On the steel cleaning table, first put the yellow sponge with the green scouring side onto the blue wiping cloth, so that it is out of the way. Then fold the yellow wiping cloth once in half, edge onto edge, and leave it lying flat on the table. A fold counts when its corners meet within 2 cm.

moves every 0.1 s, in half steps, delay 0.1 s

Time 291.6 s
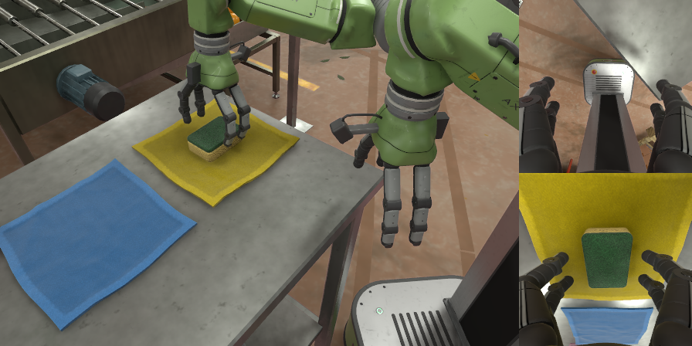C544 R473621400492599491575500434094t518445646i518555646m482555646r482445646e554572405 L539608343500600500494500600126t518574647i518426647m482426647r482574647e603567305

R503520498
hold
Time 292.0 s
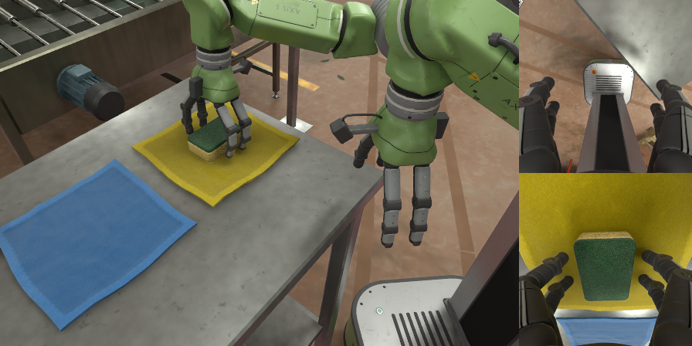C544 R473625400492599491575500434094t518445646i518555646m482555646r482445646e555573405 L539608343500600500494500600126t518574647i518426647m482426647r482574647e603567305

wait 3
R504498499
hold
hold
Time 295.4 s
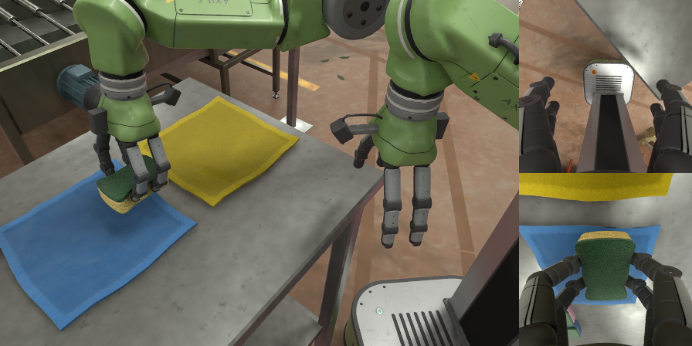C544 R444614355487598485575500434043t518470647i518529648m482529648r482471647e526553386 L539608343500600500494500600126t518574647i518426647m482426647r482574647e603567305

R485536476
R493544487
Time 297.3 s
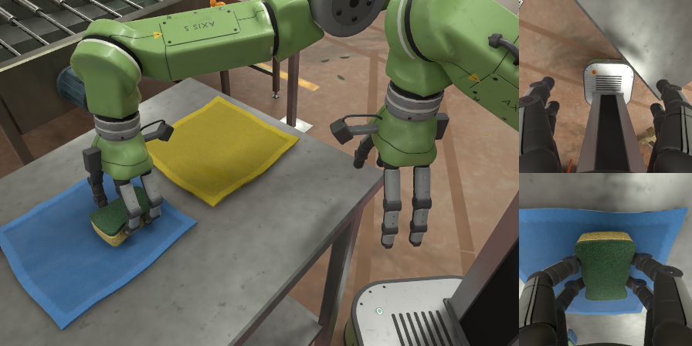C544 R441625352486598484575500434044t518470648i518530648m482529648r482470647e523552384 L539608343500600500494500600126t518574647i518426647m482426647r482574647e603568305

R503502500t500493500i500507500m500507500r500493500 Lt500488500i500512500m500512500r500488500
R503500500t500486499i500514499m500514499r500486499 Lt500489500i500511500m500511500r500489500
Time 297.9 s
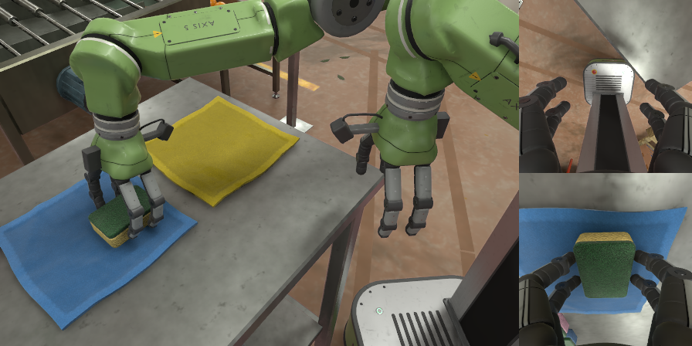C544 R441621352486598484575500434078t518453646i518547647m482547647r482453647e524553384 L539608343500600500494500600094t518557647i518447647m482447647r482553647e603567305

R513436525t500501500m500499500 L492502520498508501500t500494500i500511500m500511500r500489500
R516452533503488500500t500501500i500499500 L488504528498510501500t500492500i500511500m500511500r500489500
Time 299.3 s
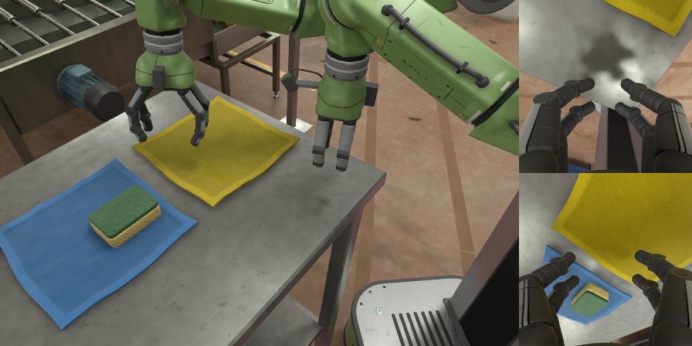C544 R457613392492599486600508500076t518454647i518546647m482546647r482454647e539562404 L524613374499600496533504594033t518526647i518476647m482476647r482524647e579568326

R528502566507462503500 L476508552501520502500
R525502561507464503500 L476508552500520500500
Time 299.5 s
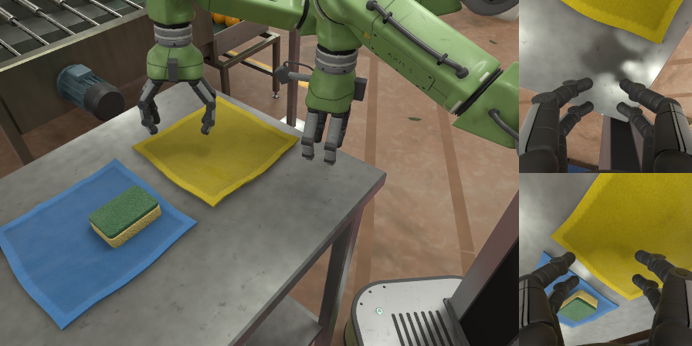C544 R460613401493599488598509518076t518454647i518546647m482546647r482454647e541563406 L521615381498600496542505591034t518525647i518475647m482475647r482525647e576567331

R524504557506464501500 L476508552498520501500
R529506563507464500500 L475508550500520503500
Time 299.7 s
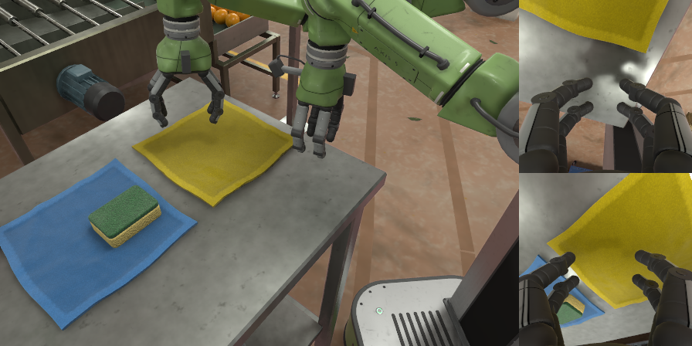C544 R462614406493599489596510528076t518454647i518546647m482546647r482454647e543563409 L519615386498600495547505588034t518525647i518475647m482475647r482525647e572566336

R531508574507464503500 L475508550501520502500
R535512579507464503500 L476508549501520502500
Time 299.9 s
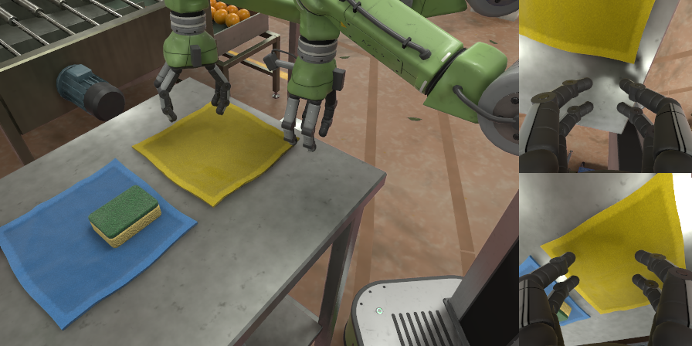C544 R465615413494599490591509540076t518454647i518546647m482546647r482454647e546563411 L516616391497600495553506584034t518525647i518475647m482475647r482525647e569564340

R534514577507464503500 L478506548500520503500
R533514573506464501500 L482506540500516503500
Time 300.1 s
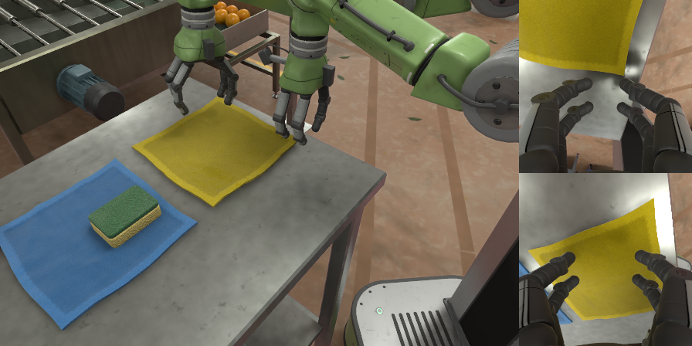C544 R468616422494599491585509552076t518454647i518546647m482546647r482454647e548564414 L513617397497600495559506580034t518525647i518475647m482475647r482525647e566563345

R529514568506466501500 L485504531501512502500
R524510557506472501500 L488504524501510502500
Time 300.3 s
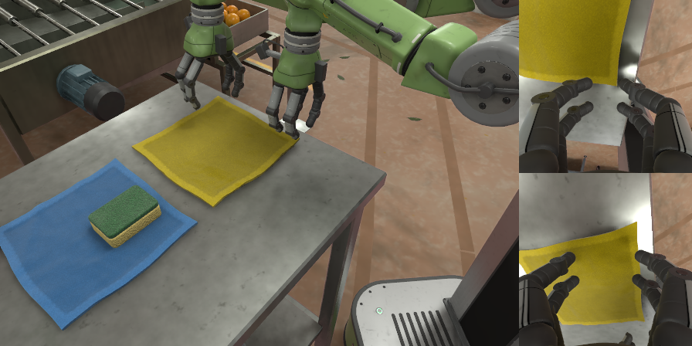C544 R472618432495600492575509565076t518454647i518546647m482546647r482454647e550564417 L511618402496600494564507576034t518525647i518475647m482475647r482525647e564561348

R519508540506478501500 L489502523501510502500
R511504522503488500500 L495500514
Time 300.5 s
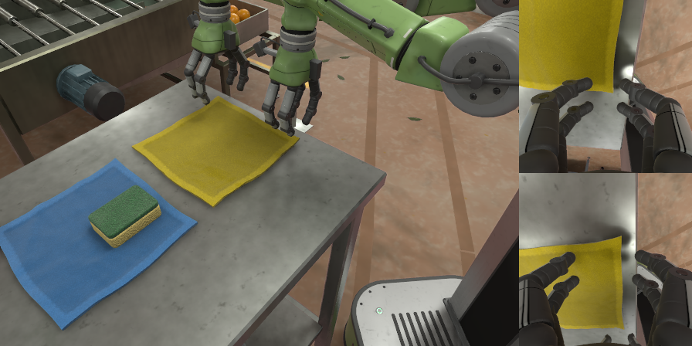C544 R474620436495600494570508571076t518454647i518546647m482546647r482454647e551564418 L509619405495600494567507574034t518525647i518475647m482475647r482525647e563560350

R505500506
hold
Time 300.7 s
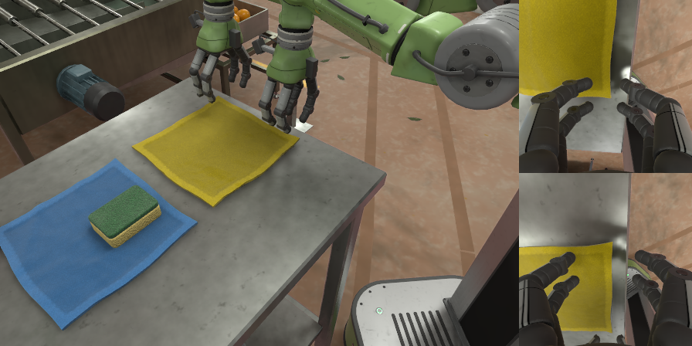C544 R475620438495600494568508573076t518454647i518546647m482546647r482454647e551564418 L509619406495600495568507573034t518525647i518475647m482475647r482525647e563560350

L502498499
R503496498501500502500
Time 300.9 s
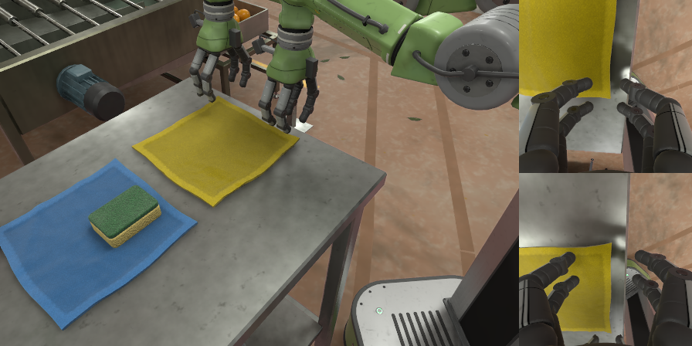C544 R475620437495600494568508573076t518454647i518546647m482546647r482454647e551564418 L509619405495600495568507573034t518525647i518475647m482475647r482525647e563560350

Re491546501
R502498499
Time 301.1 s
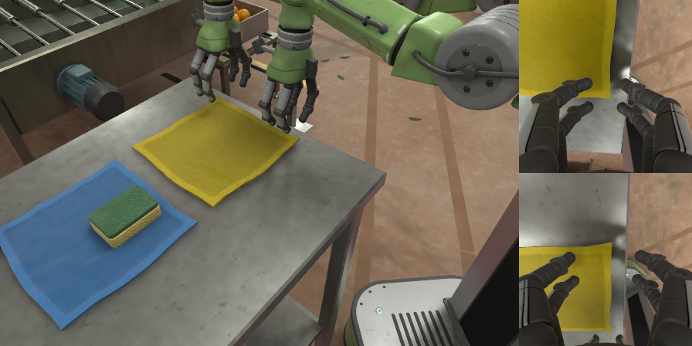C544 R475620438495600494568508573076t518454647i518546647m482546647r482454647e552564418 L509619406495600495568507573034t518525647i518475647m482475647r482525647e563560350

hold
hold
R502498496 L502498496
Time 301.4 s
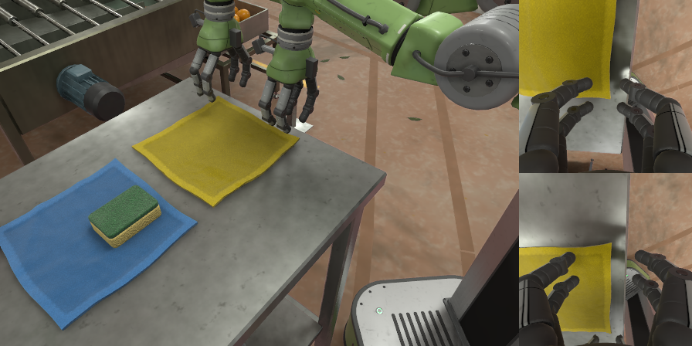C544 R475620438495600494568508573076t518454647i518546647m482546647r482454647e552564418 L509619406495600495568507573034t518525647i518475647m482475647r482525647e563560350

R501496494 L504498495
Re487544502
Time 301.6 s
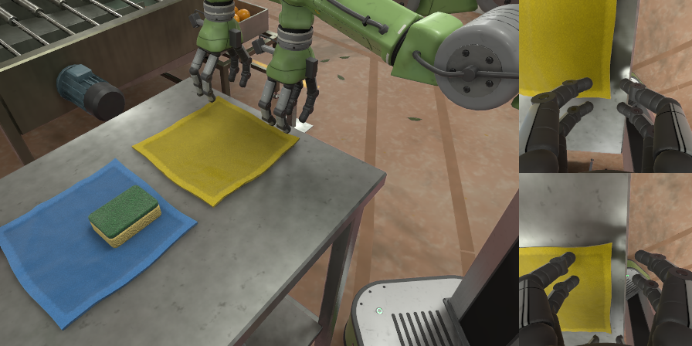C544 R474620437495600494568508573076t518454647i518546647m482546647r482454647e552564418 L509619405495600495568507573034t518525647i518475647m482475647r482525647e563560350

Re487544502
hold
hold
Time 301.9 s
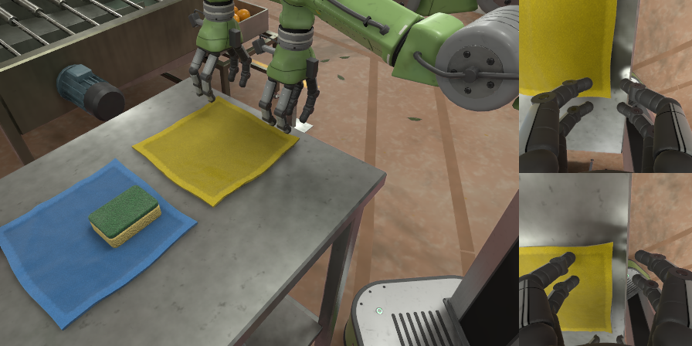C544 R474620437495600494568508573076t518454647i518546647m482546647r482454647e551564418 L509619405495600495568507573034t518525647i518475647m482475647r482525647e563560350

R503506498t500503500i500497500m500497500r500503500 L500508497500502500500
R503514498502500499500t500508500i500491500m500491500r500509500 L500516497
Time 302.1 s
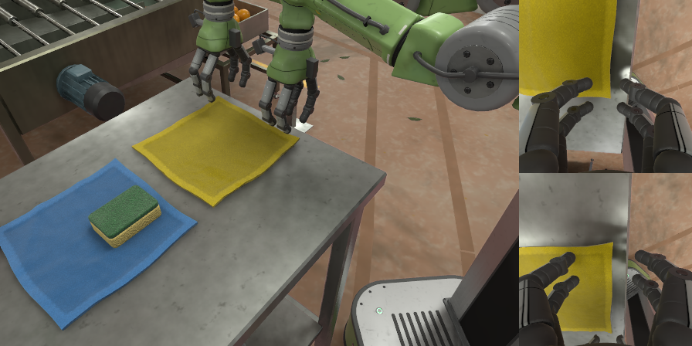C544 R475621437495600494568508573073t518455647i518545647m482545647r482455647e552565418 L509620405495600495568507573034t518525647i518475647m482475647r482525647e563560350

R503516498t500511500i500488500m500488500r500512500 L500518497
R502514499t500512500i500488500m500488500r500512500 L499516498
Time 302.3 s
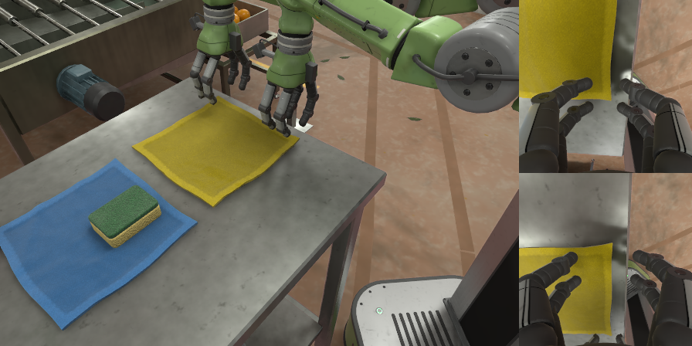C544 R475622437495600495568507573062t518461647i518539647m482539647r482461647e551565418 L509622405495600495568507573034t518525647i518475647m482475647r482525647e563561350

R502512499t500512500i500488500m500488500r500512500 L500516497
R503510500t500502500i500498500m500498500r500502500 L500512497
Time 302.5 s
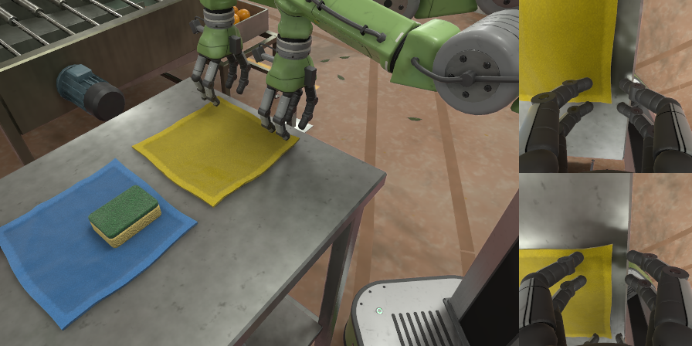C544 R474624437495600495568507573045t518470647i518531647m482531647r482469647e551566418 L508624405495600495568507573034t518525647i518475647m482475647r482525647e563561350

R504510499t500508498i500488497m500488497r500512497 L503510498
R503510498t500503500i500497500m500497500r500502500 L503510498
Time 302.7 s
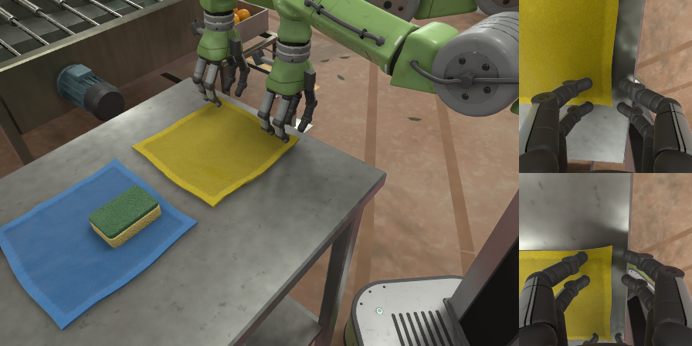C544 R475625437495600495568507573039t518472646i518527646m482527646r482473646e552566418 L509625405495600495568507573034t518525647i518475647m482475647r482525647e563562350

R503510498t500505500i500495500m500496500r500504500 L502510499
R502510499t500505499i500493499m500493499r500507499 L502510499
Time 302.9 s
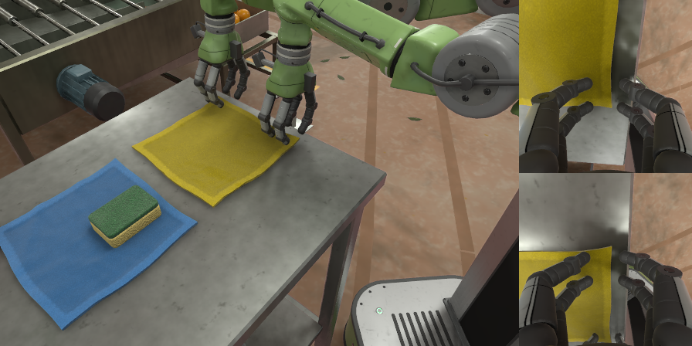C544 R475626437495600495568507573036t518474646i518526646m482526646r482473646e552567418 L508626405495600495568507573034t518525647i518475647m482475647r482525647e563562350

R502510499t500514495i500479493m500479493r500522493 L502510499
R502508499t500502500i500498500m500498500r500502500 L503510498
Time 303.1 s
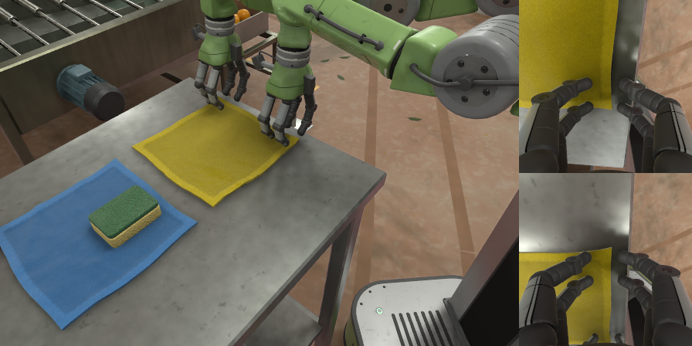C544 R475628437495600495568507573016t518482644i518514643m482514643r482485643e552567418 L508628405495600495568507573034t518525647i518475647m482475647r482524647e563563350

R503504498t500496502i500507502m500506502r500494502 L503506498
Ri500512504
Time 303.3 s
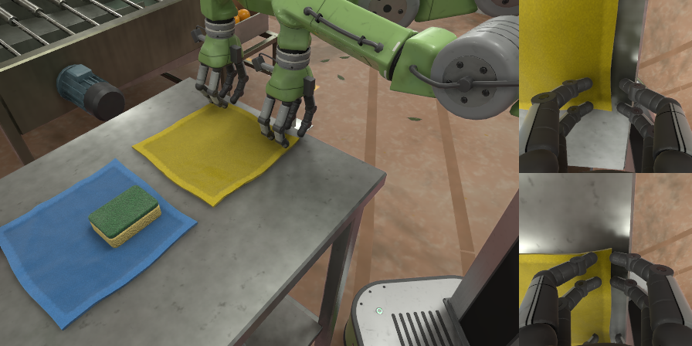C544 R475628437495600495568507573023t518479645i518519645m482519645r482481645e552568418 L508628405495600495568507573034t518525646i518475647m482475647r482524646e563563350

Rr500493502
Rt500498501m500504501 L502504496
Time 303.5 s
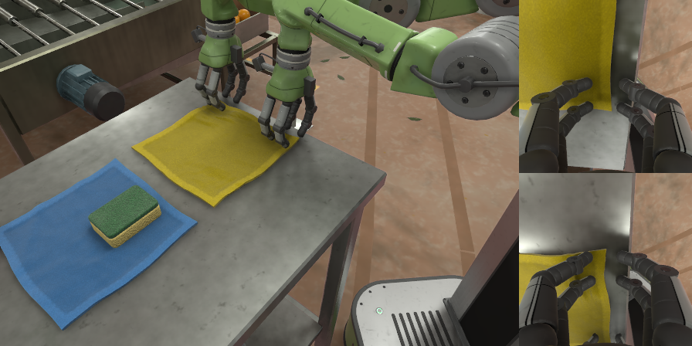C544 R475628437495600495568507573031t518476647i518523646m482523646r482476646e552568418 L508628405495600495568507573034t518525646i518475647m482475647r482524646e563563350

Rt500499500i500503501r500497501 Lr500502500
Ri500504501m500503501r500497501 Lr500502501
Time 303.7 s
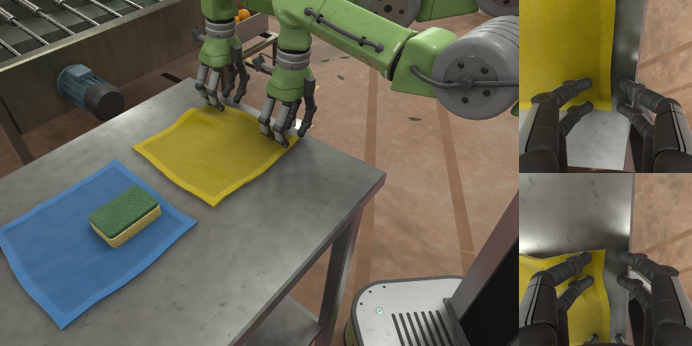C544 R475628437495600495568507573032t518475647i518524646m482524646r482475647e552568418 L508628405495600495568507573034t518525646i518475647m482475647r482524646e563563350

hold
Rm500503501e496514501 Le498498501
hold
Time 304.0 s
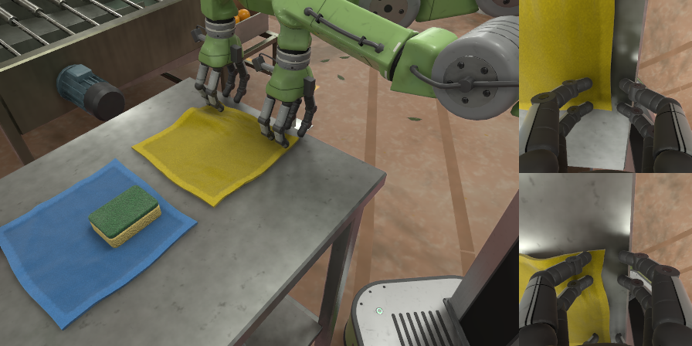C544 R475628437495600495568507573033t518475646i518525647m482524647r482474647e552568418 L508628405495600495568507573034t518525646i518475647m482475647r482524646e562563350

Rr500499500
Li500499500m500499500r500502501
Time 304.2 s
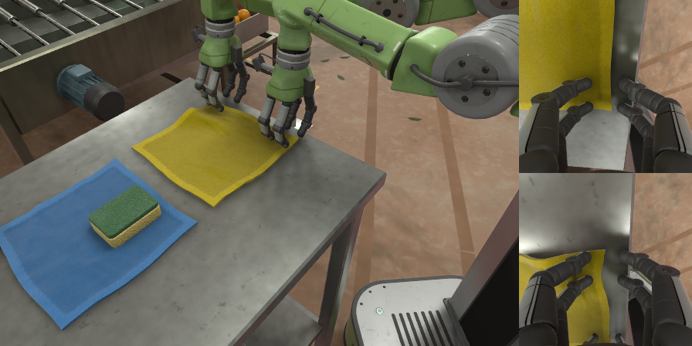C544 R475628437495600495568507573034t518475646i518525647m482525647r482474647e551569418 L508628405495600495568507573034t518525646i518475647m482475647r482524646e562563350

hold
R502492499r500500501
R502476499r500501500
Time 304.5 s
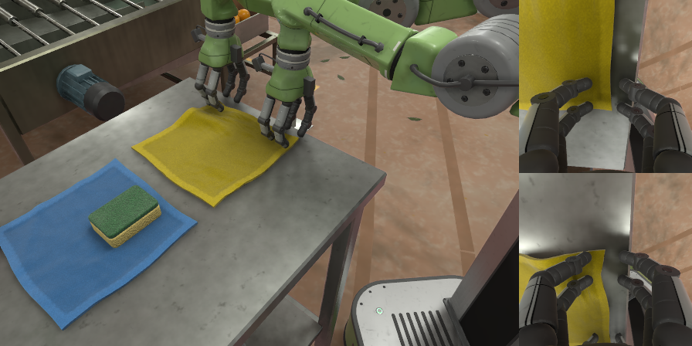C544 R475627437495600495568507573035t518475646i518526647m482526647r482474647e551569418 L508628405495600495568507573034t518525646i518475647m482475647r482524646e562563350

R498468494500498500500i500501500m500501500r500501500 Lr500503501
R495474486500496500500i500499499m500499499
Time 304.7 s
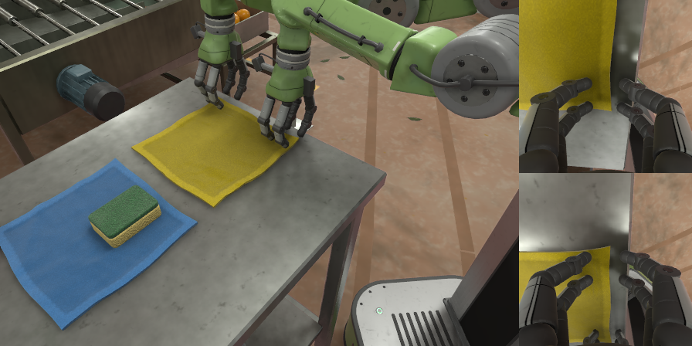C544 R474624437495600495568507573035t518475646i518527647m482527647r482474647e551568418 L508628405495600495568507573034t518525646i518475647m482475647r482524646e562563350

R494488485
R495506489500498500500i500499500 Lt500500501
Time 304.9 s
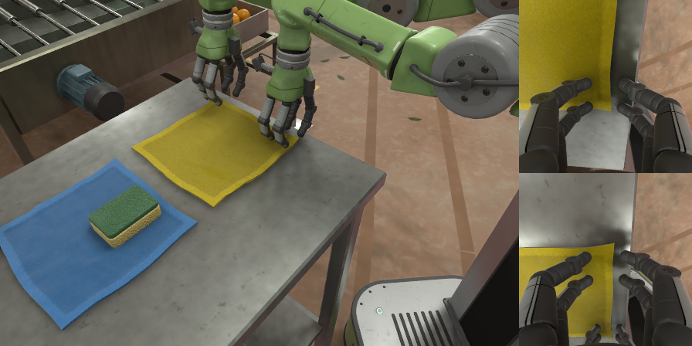C544 R473623435495600495567507574034t518475646i518526646m482525646r482474647e551567417 L508628405495600495568507573034t518525646i518475647m482475647r482525646e562563350

R498516494500498500500
R499518498
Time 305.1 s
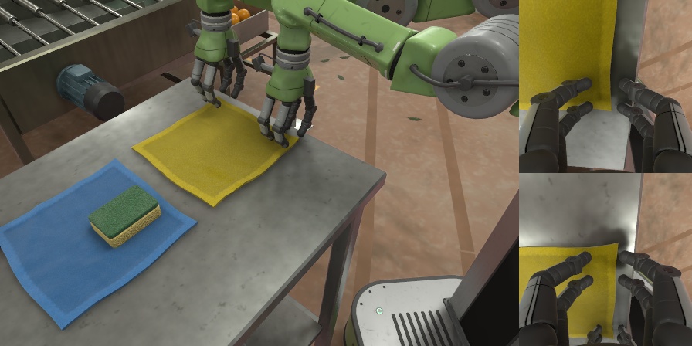C544 R473625435496600495566507574034t518475646i518526647m482525646r482474647e550568417 L508628405495600495568507573034t518525647i518475647m482475647r482525647e562563350

R500516497 Lr500503501
R502516499
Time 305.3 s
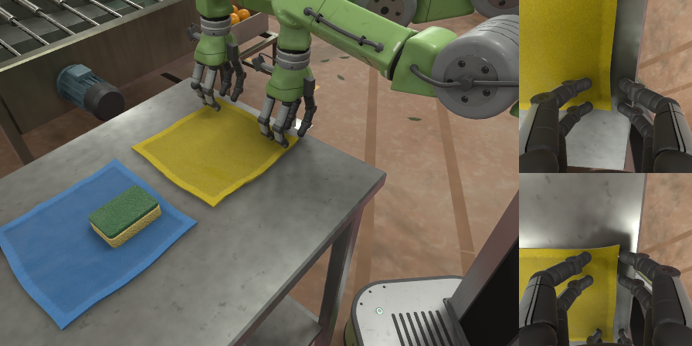C544 R473627435496600495566507575034t518475646i518526647m482525646r482474647e550568417 L508628405495600495568507573034t518525647i518475647m482475647r482525647e563563350

R502512499 Lt500501500i500501500
Lm500501500
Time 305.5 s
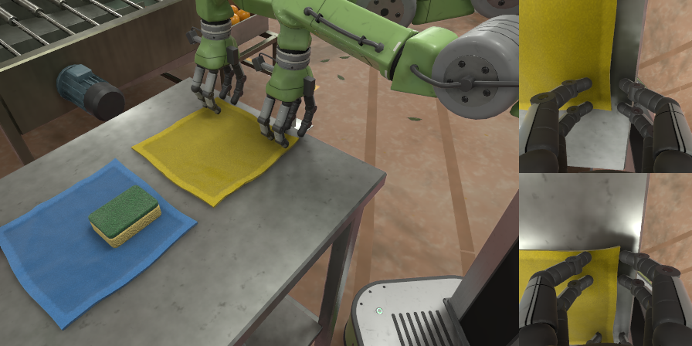C544 R473628435495600495566507575034t518475646i518525646m482525646r482474647e550569417 L508628405495600495568507573034t518525647i518475647m482475647r482525647e563563350

hold
Rr500501499
hold
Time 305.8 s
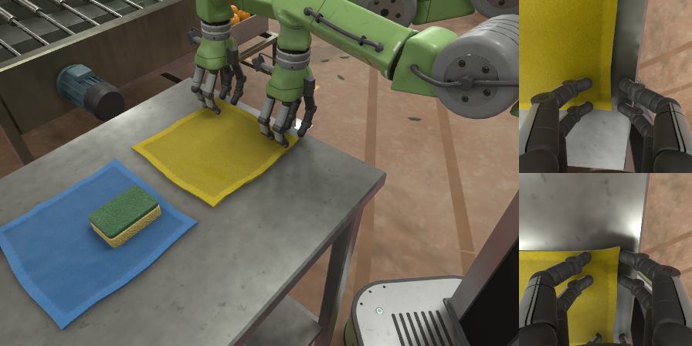C544 R473628435495600495566507574034t518475646i518525646m482525646r482475646e550569417 L508628405495600495568507573034t518525646i518475646m482475646r482525647e562563350

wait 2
Lt500500499
hold
R503496498
R503476498
R504464502 Lt500500501
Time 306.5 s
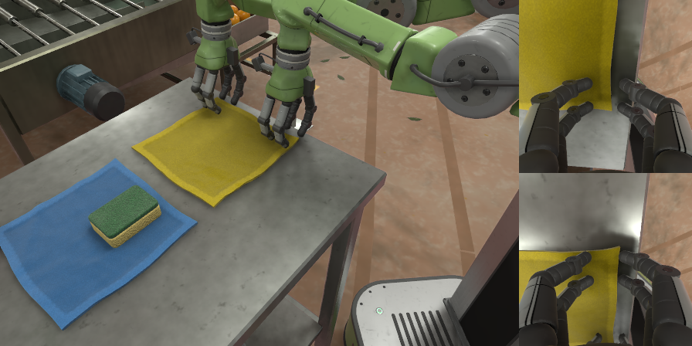C544 R473627435496600495566507575034t518475646i518525647m482525646r482475646e550568417 L508628405495600495568507573034t518525646i518475646m482475646r482525647e562562350

R507476510500502500500 Li500499500m500499500
R509498513500504500500 Lr500502501
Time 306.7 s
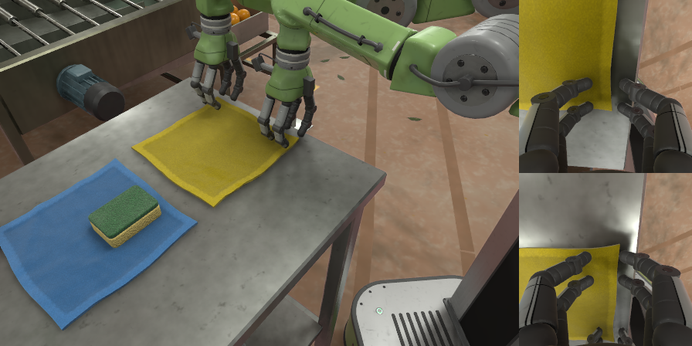C544 R474623436495600495567507574034t518475646i518526647m482525646r482475646e550567418 L508628405495600495568507573034t518525647i518475646m482475646r482525647e562562350

R504512509
R502518503
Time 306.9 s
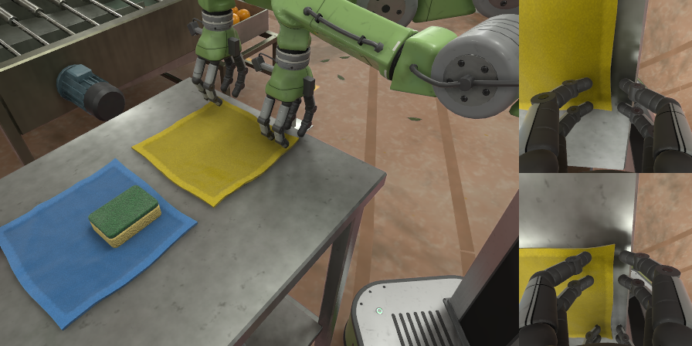C544 R474625437495600495568507573034t518475646i518526647m482525646r482475646e551568418 L508628405495600495568507573034t518525647i518475646m482475646r482525647e562563350

R502520499
R502518499
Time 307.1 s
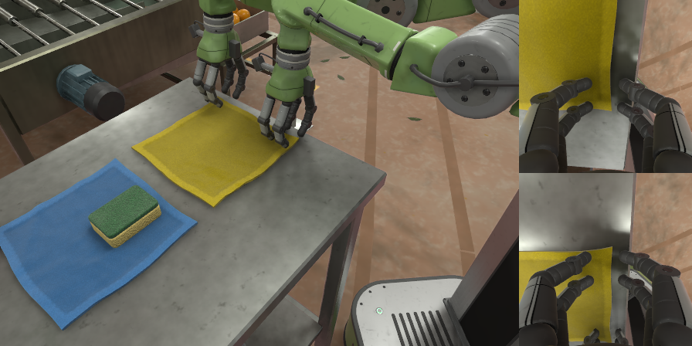C544 R474627437495600495568507573034t518475646i518526647m482525646r482475646e551569418 L508628405495600495568507573034t518525647i518475646m482475646r482525647e562563350

hold
hold
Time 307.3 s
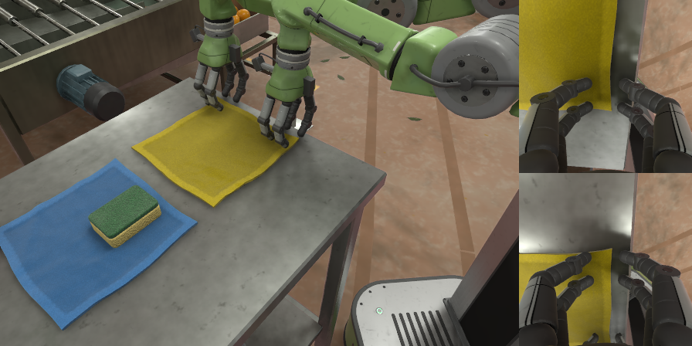C544 R474628437495600495568507573034t518475646i518525646m482525646r482475646e551569418 L508628405495600495568507573034t518525647i518475646m482475646r482525647e562563350

Rt500501500i500499500m500499500 Lt500498499i500501500m500501500r500500501
Rt500505500i500495500m500496500r500504500 Lt500494500i500505500m500505500r500495500
hold
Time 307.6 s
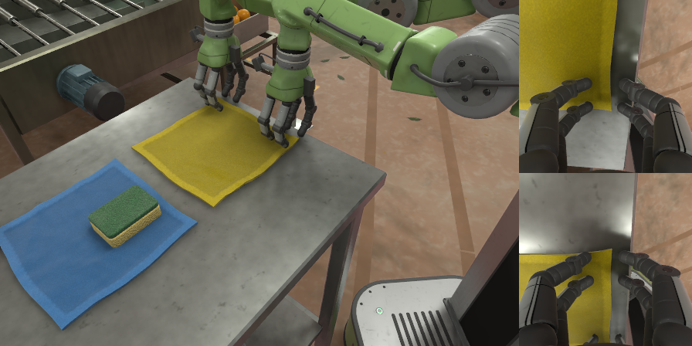C544 R474628437495600495568507573033t518475646i518525646m482525646r482475646e551569418 L508628405495600495568507573033t518524646i518475646m482475646r482525647e562563350

Rt500505500m500496500 Li500505500m500505500r500495500
Rt500505500i500496500m500496500r500504500 Lt500495500i500505500m500505500r500495500
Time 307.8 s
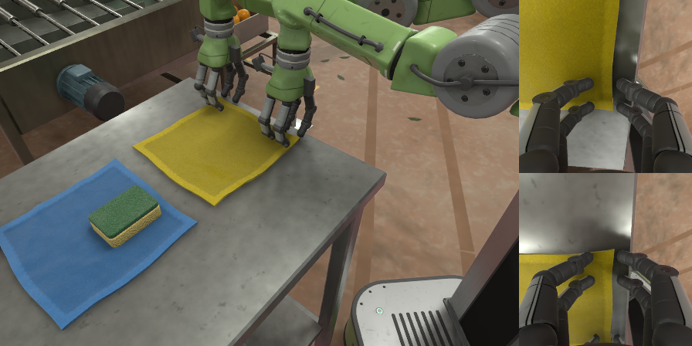C544 R474628437495600495568507573026t518479646i518521646m482522646r482478646e551569418 L508628405495600495568507573025t518520647i518478646m482478646r482522647e562563350

Rt500505500i500496500m500496500 Lt500495500i500505500m500505500r500495500
Rt500505500i500496500m500496500r500504500 Lt500495500i500505500m500505500r500495500
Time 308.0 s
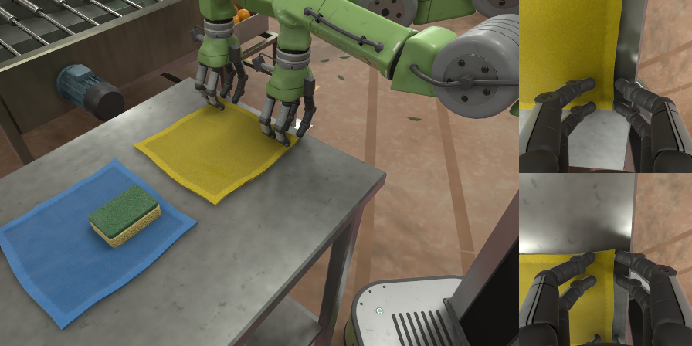C544 R474628437495600495568507573020t518483647i518519646m482520646r482481646e551569418 L508628405495600495568507573019t518516647i518482646m482482646r482519646e563563350

Rt500505500i500496500m500496500 Lt500495500i500505500m500505500r500495500
Rt500505500i500496500m500496500r500503500 Lt500495500i500505500m500505500r500495500
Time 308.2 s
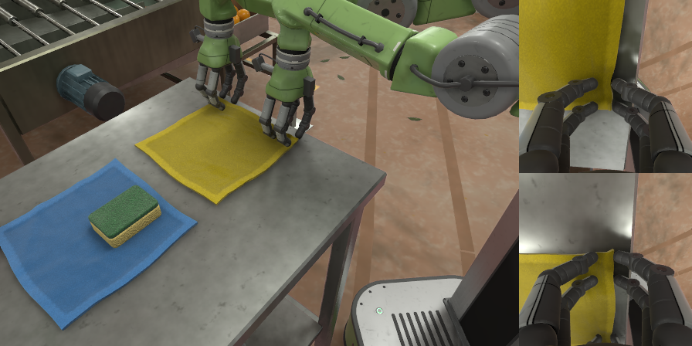C544 R474628437495600495568507573016t518485647i518517646m482518646r482482646e551569418 L508628405495600495568507573015t518514647i518483646m482483646r482517647e563563350

Rt500505500i500496500m500496500r500503500 Lt500495500i500505500m500505500r500495500
Rt500505500i500496500m500496500r500503501 Lt500495500i500505500m500505500r500495500
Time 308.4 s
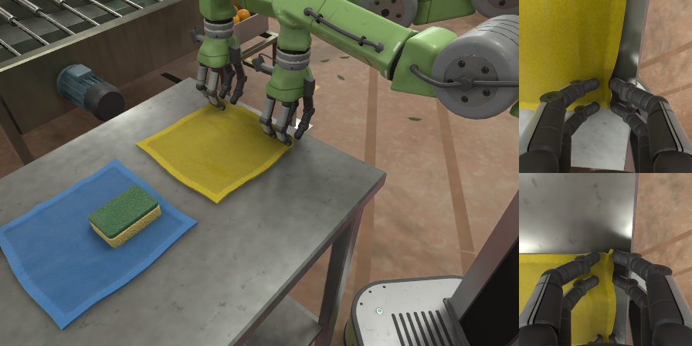C544 R474628437495600495568507573011t518488647i518515646m482516646r482483646e551569418 L508628405495600495568507573010t518511647i518486646m482486646r482514647e563563350

Rt500505500i500496500m500496500r500503501 Lt500494500i500505500m500505500r500495500
Rt500505500i500496500m500496500r500504500 Lt500494500i500505500m500505500r500495500
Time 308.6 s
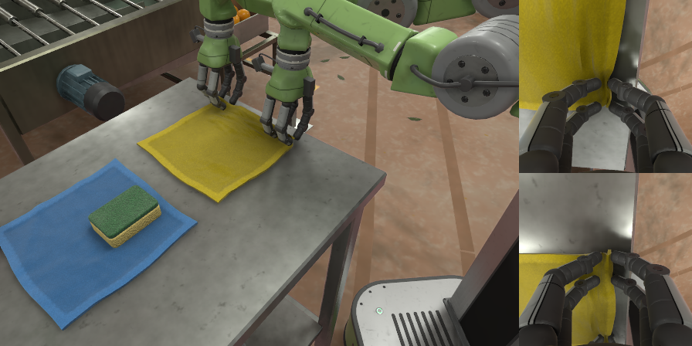C544 R474628437495600495568507573007t518490647i518513646m482514646r482485646e551569418 L508628405495600495568507573005t518509647i518488647m482488647r482511647e563563350

Rt500505500i500495500m500496500r500505500 Lt500494499i500505500m500505500r500495500
Rt500506500i500495500m500496500r500505500 Lt500493499i500506500m500505500r500494500
